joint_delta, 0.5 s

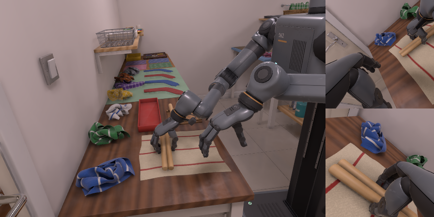R joints 43 11 -57 76 8 -71 65, 624 54 819, 0 0 -100, 100 2 0, 41, tips 17 17 124, 26 74 125, 6 74 124, -15 73 121. L joints -5 88 -14 144 41 -62 64, 456 269 962, -1 1 -100, -100 1 1, 96, tips 17 13 122, 29 -106 123, 6 -107 125, -18 -107 121. Torso joints 663. Base. Camera 632 783 1325, -1 -91 -41, -100 5 -8

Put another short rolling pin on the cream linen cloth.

R500500500500500501500508t500495500i500503500m500505500r500505500
